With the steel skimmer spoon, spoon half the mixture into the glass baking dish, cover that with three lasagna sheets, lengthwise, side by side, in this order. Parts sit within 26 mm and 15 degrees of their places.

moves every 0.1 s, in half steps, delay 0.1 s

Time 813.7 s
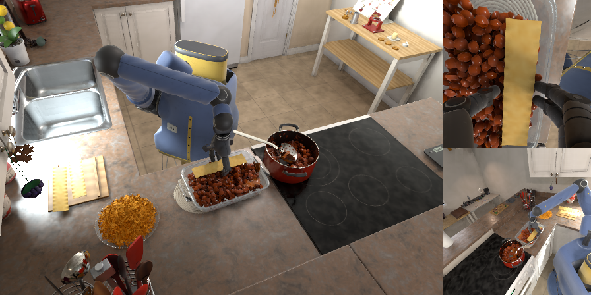C545 R507754479499600503461497592067t500454677i515544679m485544678e402648513

R501454502t500502499i500497499m500498500
R501468502
Ri500497500
Ri500498500m500499500
Rm500499500
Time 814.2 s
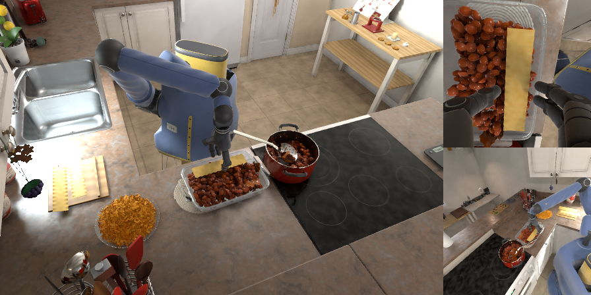C545 R506746479499600503461497592064t500456676i515543678m485543678e402645517

hold
hold
hold
hold
hold
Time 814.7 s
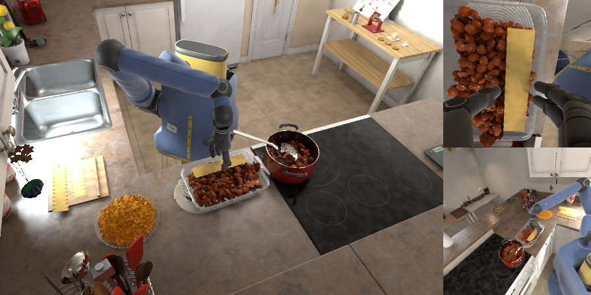C545 R506746479499600503461497592063t500457676i515542678m485542678e402645517

hold
R501500504t500505500i500495500m500495500
R503502503t500512500i500488500m500488500
R503504503t500512500i500488500m500488500
Rt500512500i500488500m500488500
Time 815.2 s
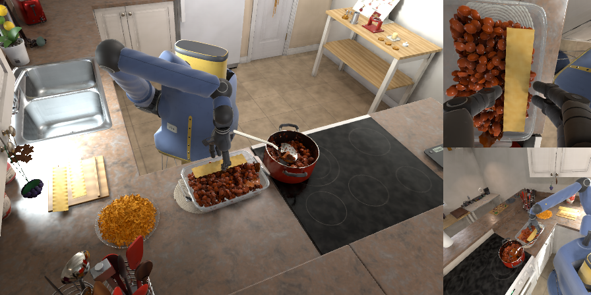C545 R506746479499600503461497592054t500461677i515538678m485538678e402645517

R503502503t500508500m500492500
R505502503500502500500t500503499i500497499m500497499
R505502503t500502500i500497500m500497500
R503504503t500504500i500495500m500495500
R503510503i500496500m500496500
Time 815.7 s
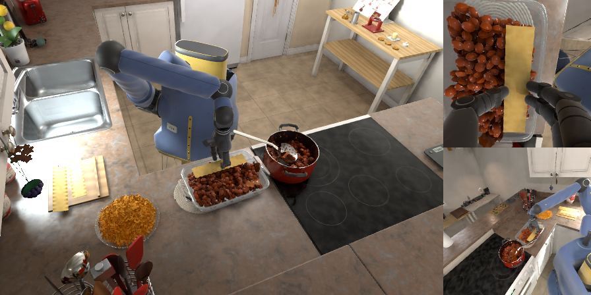C545 R507747479499600503461497592031t500473676i515526678m485526678e403646516

R503516501t500501500i500499500m500499500
R501516502t500504499i500497499m500497499
R501516502t500501500i500499500m500499500
R498514501t500504499i500497499m500497499
R497514499t500506498i500496499m500495499
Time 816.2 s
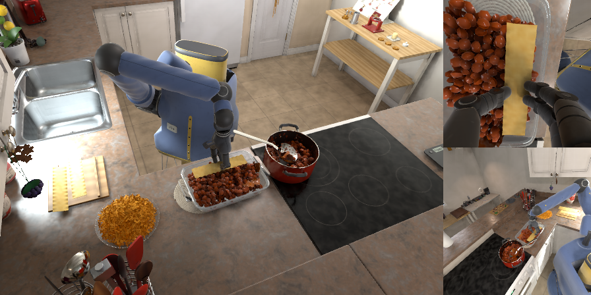C545 R507751479499600503461497592022t500478676i515522677m485522677e402647514

R503512503t500506498i500495499
R511510507
R506508504t500502500
R496508499t500500501
R496508499t500498502i500501501m500501501
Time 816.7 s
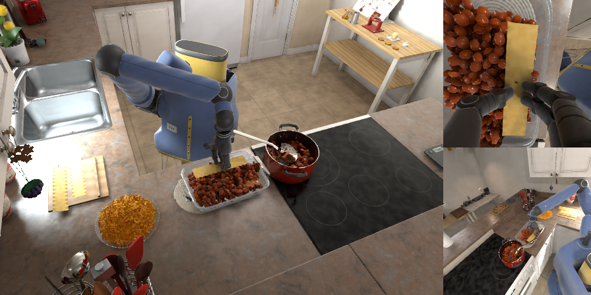C545 R508752480499600503461497592011t500484674i515517676m485517676e403648513

R501508502t500496502i500502501m500502501
Rt500495502i500503501
Rm500503501
Rt500494502
hold
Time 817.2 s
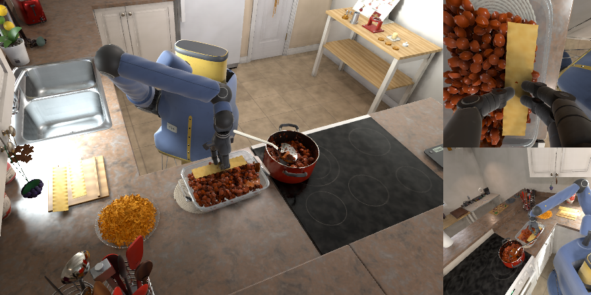C545 R507752479500600502461498592011t500484674i515517676m485517676e402648513

Ri500503501m500504501
R501496502
R501480502
R501470502t500495502i500503501
R503466501t500498501i500501501m500501501
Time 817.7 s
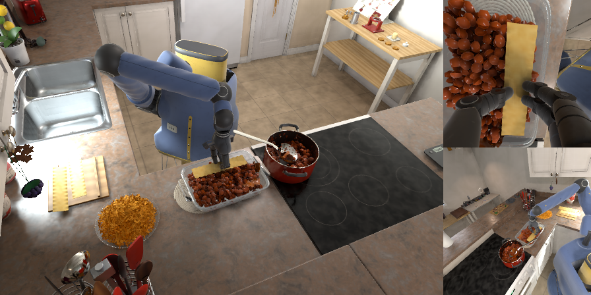C545 R507750479499600503461497592017t500480675i515519677m485520677e402647514

R503474501t500498501i500502501m500501501
hold
hold
hold
hold
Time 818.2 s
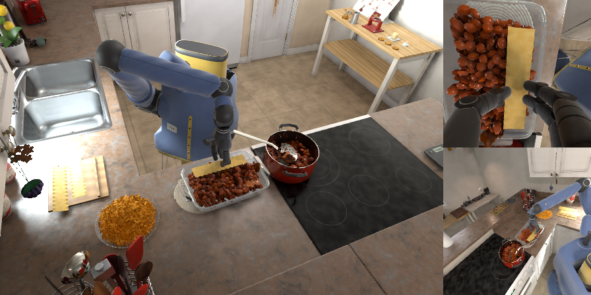C545 R507746479499600503461497592022t500477676i515522678m485522678e403645516

hold
R501502504
R501518504501500502500e503504495
R501534504503498501500
R501534504
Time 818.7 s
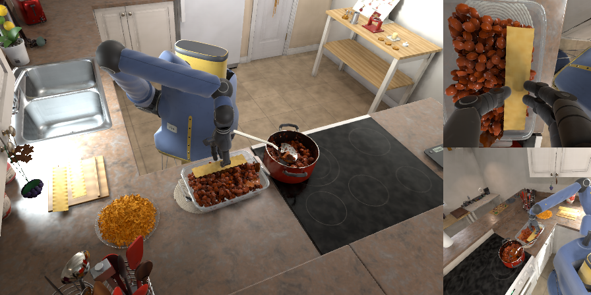C545 R507747480499600503461497592022t500477676i515522678m485522678e403646516

R498524501
R491518499
R487518498i500499500
R494518500
R504518505
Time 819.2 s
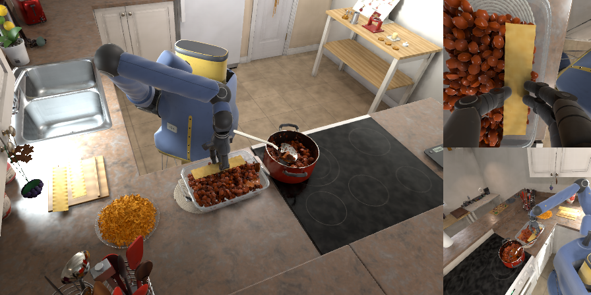C545 R506752480499600503460496592021t500478676i515522678m485522678e401648513

R513516508t500497502
R518516509
R510518505
R500516500t500496502
R490516495
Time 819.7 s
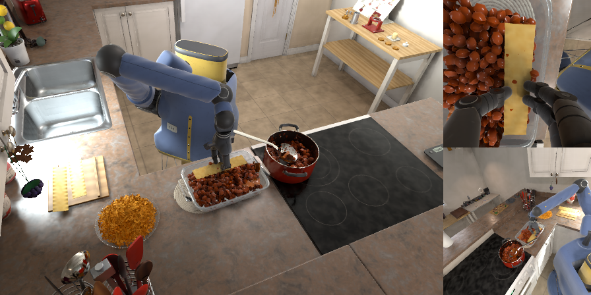C545 R508753480499600503461497592020t500479676i515522678m485522678e403648513

R485518492t500495503
R492518494503500501500
R503518501
R511518507t500494503
R513520508
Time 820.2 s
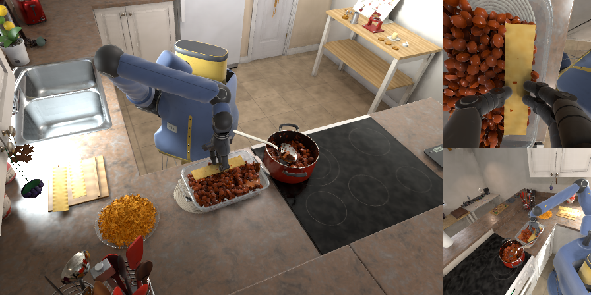C545 R506753480499600503460496592020t500479676i515521678m485522678e402649512

R503518503t500493503
R492518496
R490518497
Ri500501501
Rt500493502
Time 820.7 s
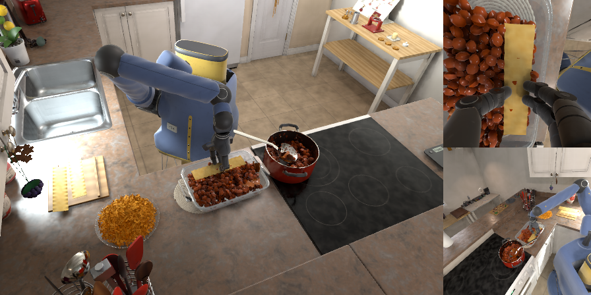C545 R506753480499600503460497592020t500478677i515521678m485521678e402649512

hold
Ri500502501
R500508500t500493502m500502500
R500496500t500492503
R500486500m500502501
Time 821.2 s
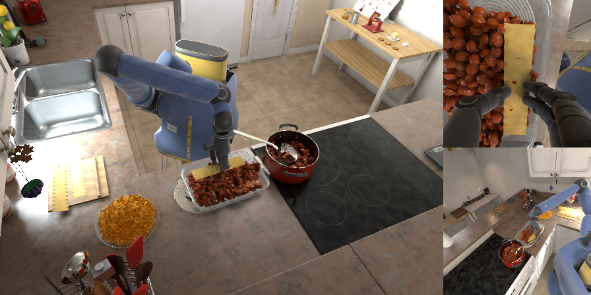C545 R506753480499600503460497592020t500478676i515520678m485521678e402648513

R500480500i500503502
R501474502t500498501m500500501
R503472503t500502499i500501500m500499500
R503480501t500505498i500499499
Rt500505498
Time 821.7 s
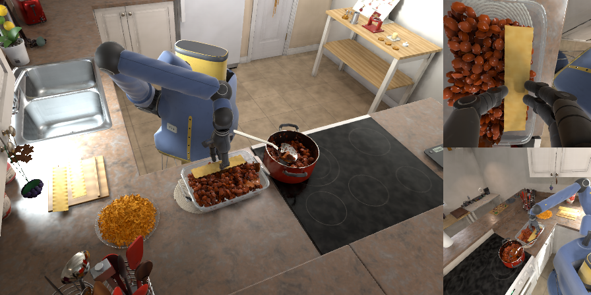C545 R506748480499600504460496592029t500471679i515523679m485522679e402646516

hold
R501500502t500502499
hold
hold
hold
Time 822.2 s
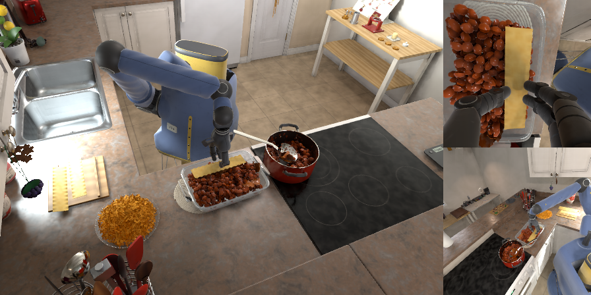C545 R506747480498600504461496592023t500476677i515522678m485522679e403646516

hold
hold
hold
hold
hold
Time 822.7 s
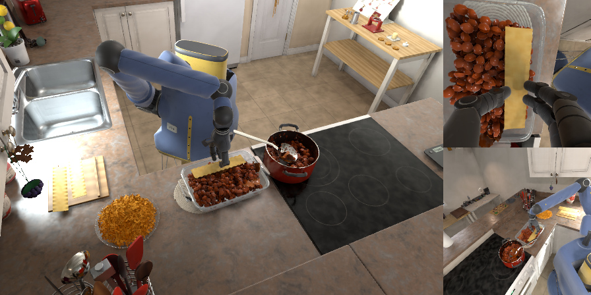C545 R506747480498600504461496592023t500477676i515522678m485522679e403646516

R467488496500492500500t500492500i500508499m500508499e474488517
R431476490500484500500t500483500i500516499m500516499
R404470486500480500500t500481500i500519500m500519500
R394478485500476500500
R389486485500472500500
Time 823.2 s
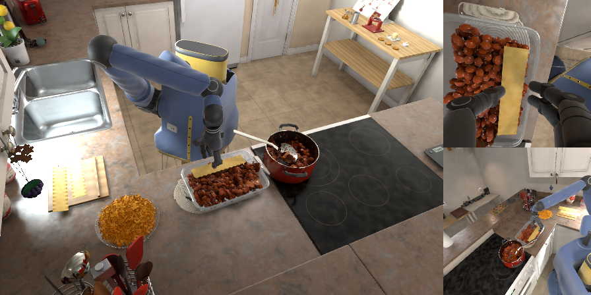C545 R493743478498600504452496588050t500462677i515535678m485535678e393642522

R391494484500470500500
R391498484499468503500e433488546
R391502484499468503500e439488550
R391502484501466502500
R391502484501466502500
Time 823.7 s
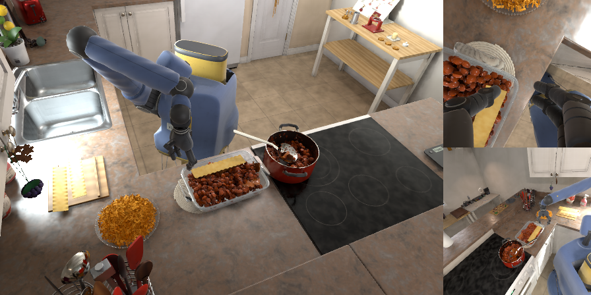C545 R463742473498600503429496571063t500456676i515542678m485542678e372640533

R393502483499468503500
R391500484499466503500
R391500484499466503500e453496548
R391502484499468503500e457496546
R390502482499466503500e458500544
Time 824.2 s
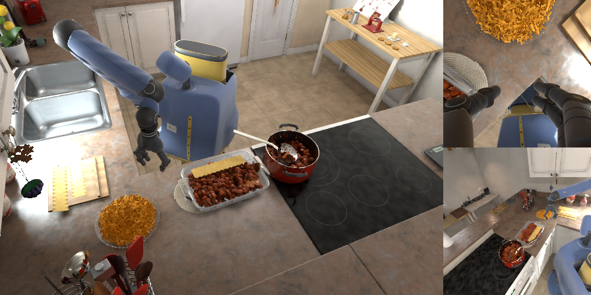C545 R433743468497600502411497545063t500456676i515542678m485542678e356639545

R390500482499466503500e462502543
R390500482499468503500e465502539
R391500484499468503500e466502537
R391502484499468503500e455516522
R390506482499470503500e443530511
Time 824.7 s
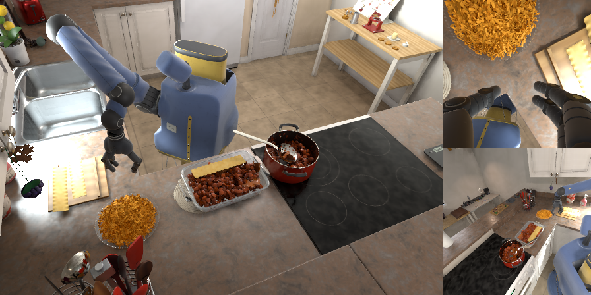C545 R403744464497600501401497515063t500456676i515542678m485542678e344640557

R390512482501472502500
R393514483501474502500
R393516483499476503500
R395518483499478503500
R395522483499478504500
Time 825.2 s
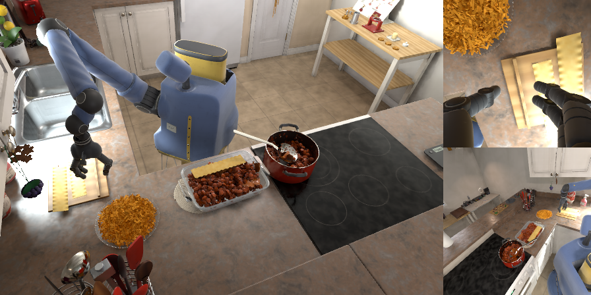C545 R373748459498600500401498489063t500456676i515542678m485542678e331647561

R395526483499480504500e475516506
R393526483499482503500e475518506
R397524484499482503500e473520503
R413522487499484503500e478518499
R435516488499488503500
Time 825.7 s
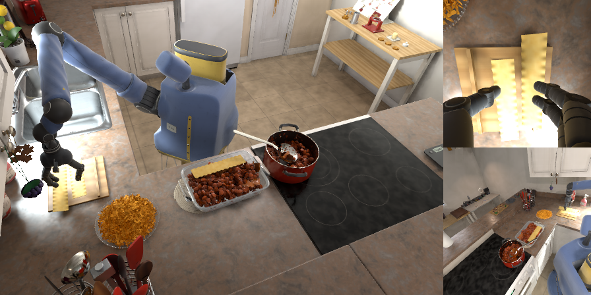C545 R344755455498600500405498470063t500456676i515542678m485542678e324651564

R466506493
R490498497499498503500
hold
hold
hold
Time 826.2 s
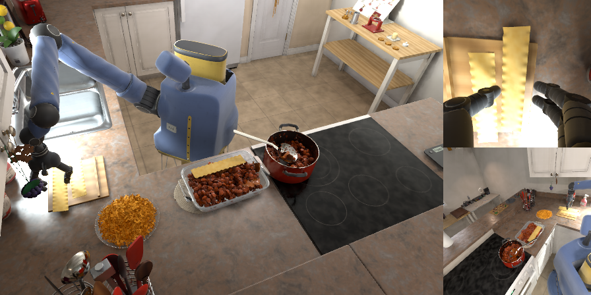C545 R334758453497600499406497465063t500456676i515542678m485542678e322653564

hold
R504496501
hold
R504496501
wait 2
R502516499
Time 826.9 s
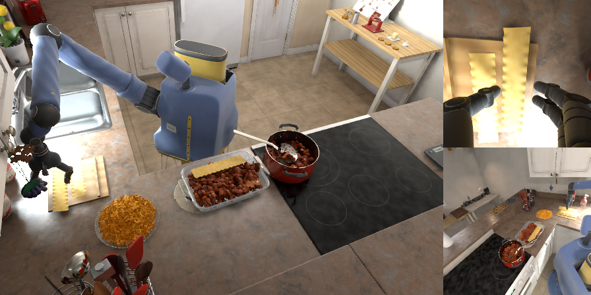C545 R335758453497600499406497465063t500456676i515542678m485542678e322653563

R502534499e470530487
R500534500e461538486
R498522501e467532490
R496508499e481520494
R495504497
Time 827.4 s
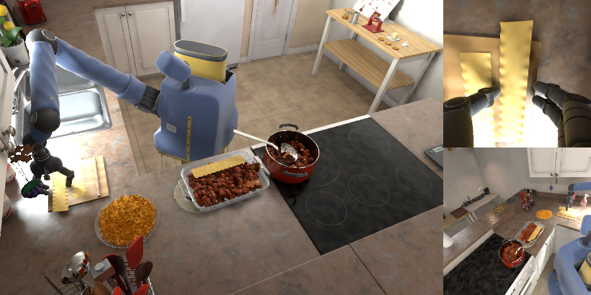C545 R334764453497600499406497465063t500456676i515542678m485542678e316659561

R490504497
R490504497t500502501
R493504498
Rt500505500
R500498500t500506500
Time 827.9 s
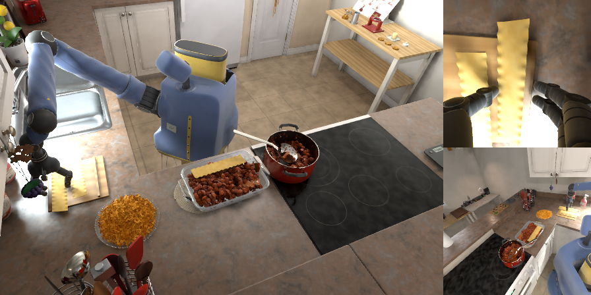C545 R332764452498600499406498465067t500452677i515542678m485542678e316659561

R500494500t500507500
R503488501t500505500
R508482504
R512482504t500499500
R512486504500500500500t500498500
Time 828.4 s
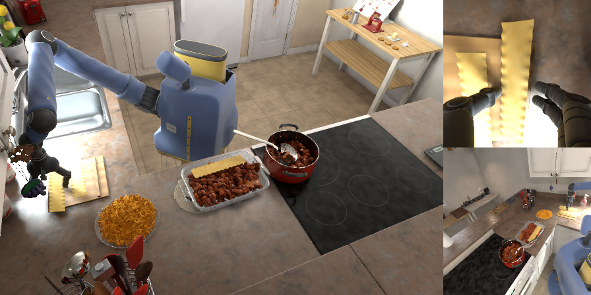C545 R332763452497600499406497465060t500459677i515542678m485542678e317659561

R508492504t500497500
hold
hold
hold
R504508501
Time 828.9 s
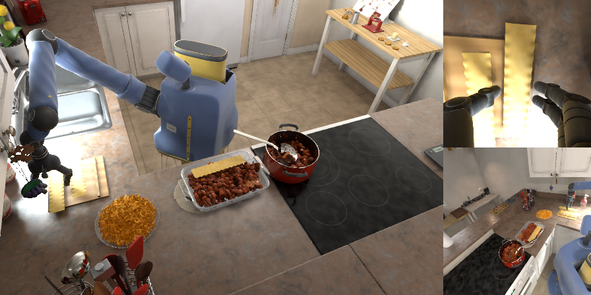C545 R333761453497600499406497465063t500457677i515542678m485542678e317658562

R504518501
R503518501
R501512502
hold
R501506502
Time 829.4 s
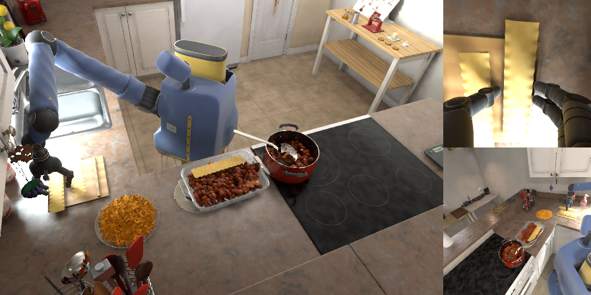C545 R334764453498600499406498465062t500457676i515542678m485542678e316660561

hold
hold
Rt500506500i500493500m500493500
Rt500501500i500499500m500499500
Rt500504500i500497500m500497500
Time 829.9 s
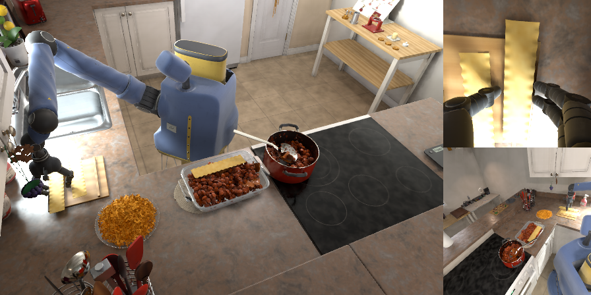C545 R334764453499600499406499465061t500457676i515541678m485541678e315660561

Rt500508499i500496499m500495499
Rt500510499i500494499m500493499
Rt500510499
Rt500510499i500495499m500495499
hold
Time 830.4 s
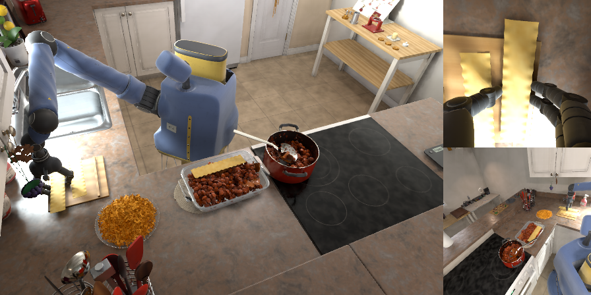C545 R334764453499600500406499465052t500461676i515535677m485535678e315660561

Rt500510499i500495499
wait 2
Rm500495499
R500502500
R500500500
R500498500
R501496502
R501492502
R501486502
R503480501
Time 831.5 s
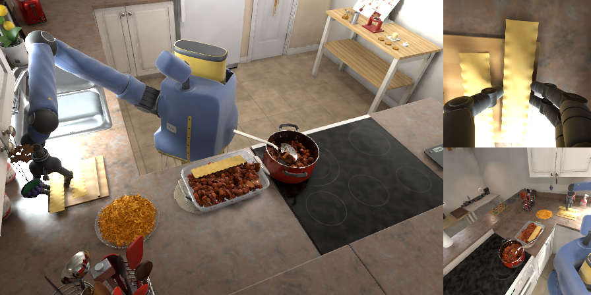C545 R334764452498600499406498465050t500463676i515535677m485535678e316659561

R505476503
R508474504
hold
R504492501
hold
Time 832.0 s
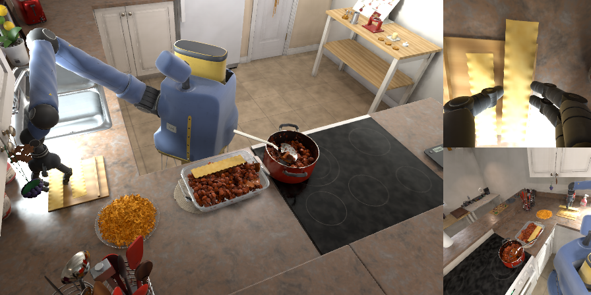C545 R334759453497600499406497465050t500463676i515535677m485535678e318657562

hold
B499501500
B493507500
B483517500
B475525499
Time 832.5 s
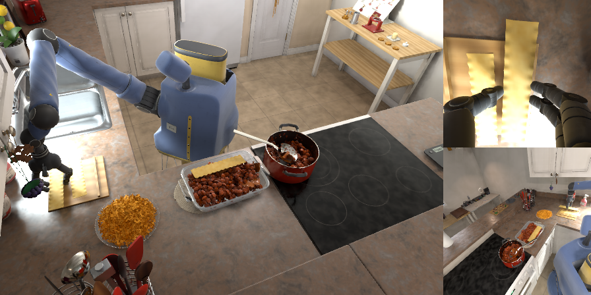C545 R335760453498600499406498465050t500463676i515535677m485535678e319657563

B473526499
B480520500
B490510500
hold
hold
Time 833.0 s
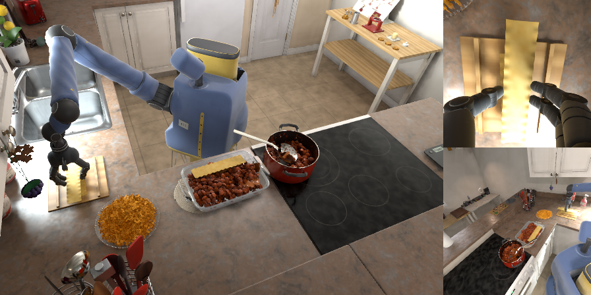C545 R349759460497600499406497465050t500463676i515535677m485535678e332658568

hold
hold
hold
hold
hold
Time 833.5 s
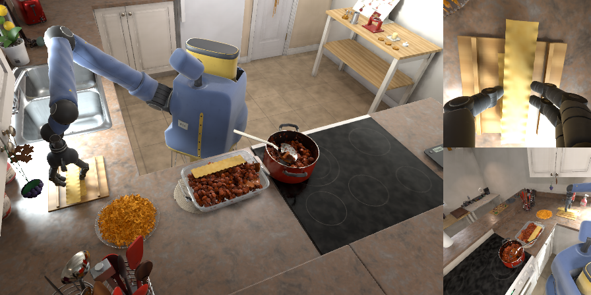C545 R349759460497600499406497465050t500463676i515535677m485535678e333657569

hold
hold
hold
hold
hold
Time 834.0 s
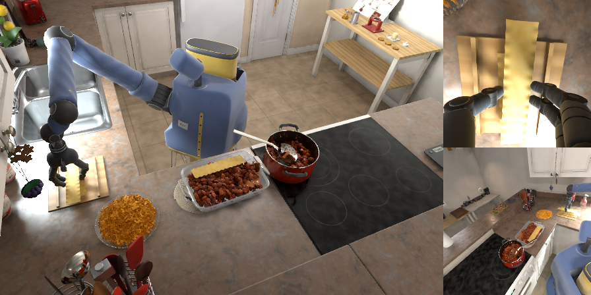C545 R349759460497600499406497465050t500463676i515535677m485535678e333657569

R532474500500504500500
R561452498500510500500
R583438497501514502500
R594438496500518500500
R601448493500520500500
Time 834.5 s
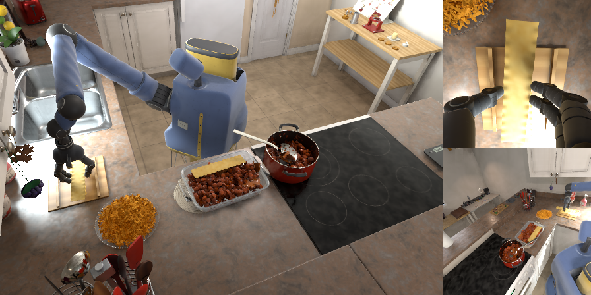C545 R360751459497600499404497471050t500463676i515535677m485535678e338653568

R606464494500522500500e540480474
R612480494499526498500e537486466
R614490495501528497500
R614498495501528497500e541488465
R614500495499528498500e554480471
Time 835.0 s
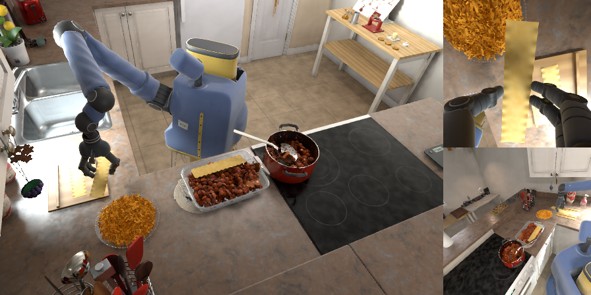C545 R388743457497600500400497493050t500463676i515535677m485535678e349648560

R615496497499530498500e546486468
R615498497499532498500e538500456
R612500494499532498500
R612500494499530498500
R614498495499530498500
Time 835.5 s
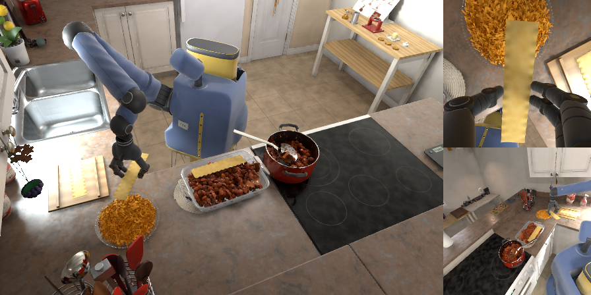C545 R418743456497600501402496522050t500463676i515535677m485535678e363644550

R617498496499530498500e559492461
R614498495499532498500e571484472
R613498496499532498500e566494463
R613498496499532498500
R613498496499530498500
